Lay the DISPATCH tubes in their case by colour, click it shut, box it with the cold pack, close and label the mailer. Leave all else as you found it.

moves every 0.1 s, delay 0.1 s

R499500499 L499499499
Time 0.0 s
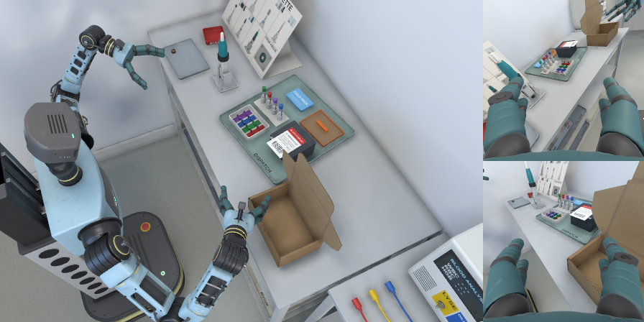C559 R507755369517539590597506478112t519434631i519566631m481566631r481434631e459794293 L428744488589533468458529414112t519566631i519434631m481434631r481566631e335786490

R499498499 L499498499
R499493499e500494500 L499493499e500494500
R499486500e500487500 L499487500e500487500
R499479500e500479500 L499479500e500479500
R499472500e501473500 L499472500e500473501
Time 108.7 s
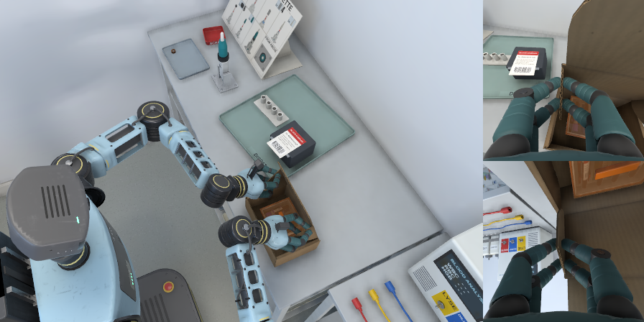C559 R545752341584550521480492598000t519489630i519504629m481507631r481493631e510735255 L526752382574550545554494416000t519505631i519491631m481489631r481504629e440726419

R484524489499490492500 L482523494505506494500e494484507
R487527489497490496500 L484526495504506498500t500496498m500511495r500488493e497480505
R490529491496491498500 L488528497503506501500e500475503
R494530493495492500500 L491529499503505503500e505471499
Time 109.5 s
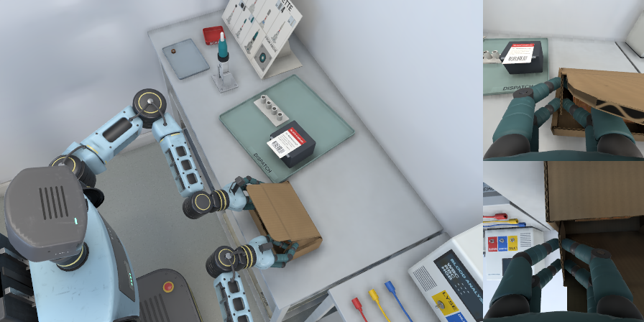C559 R538765337584543534464497593000t519489630i519504629m481507630r481493631e507739243 L519765380581543540545497411000t519505630i519491630m481490631r481504630e440713420

Le502495498
hold
Ri500489494
Lm500511496r500487492
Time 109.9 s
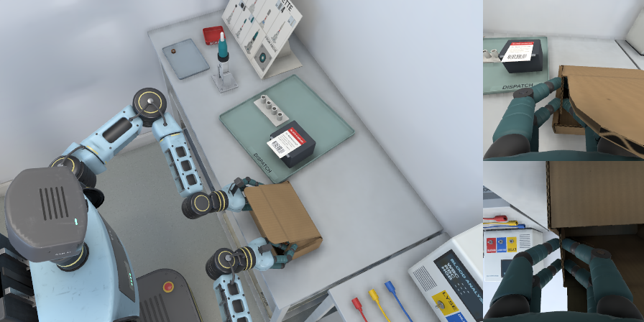C559 R538765336584543534463497593000t519489631i519504630m481507630r481493631e507740243 L519766380581543539545497411000t519506630i519492630m481490631r481504630e440712419

R500500500500500500500 L500500500500500500500
Rm500491497
Rr500516492
hold
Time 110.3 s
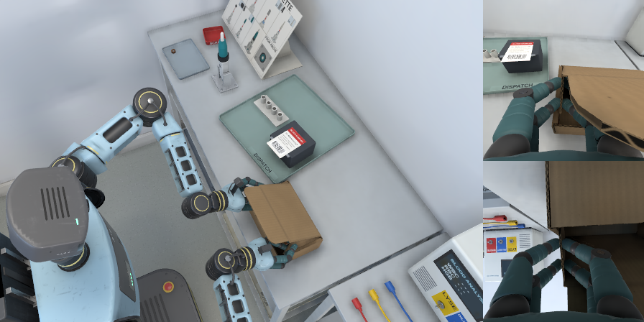C559 R538765336584542535463496593000t519489631i519504630m481507630r481493631e507740243 L518766380582542539545496411000t519506630i519492630m481489631r481504629e440712420

R499499500500500500500 L499499500500500500500
hold
R500500500 L500500500
hold
Rt500504498m500491496r500516493 Li500513494m500511495r500488493
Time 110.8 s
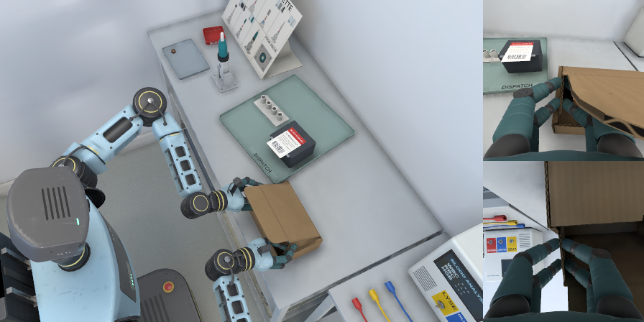C559 R537765336584542535463495593000t519489631i519504629m481507630r481493631e507740242 L518766379582542539544496411000t519506630i519491631m481489631r481504629e439712420

Rt500502499i500495497m500496498r500508497 Lt500498499i500506498m500505498r500494497
Rt500499500i500501500m500501500r500499500 Lt500501500i500499500m500499500r500501500
Rt500498500i500503500m500503500r500498500 Lt500502500i500498500m500498500r500502500
Rt500496500i500504500m500504500r500496499 Lt500504500i500496500m500496500r500504500
Ri500504500m500504500 Lt500508501i500494500m500495500r500507501
Rt500499500 Lt500507500i500494500m500496499r500508501
Ri500504500m500503500r500496500 Lt500504500i500498500m500499499
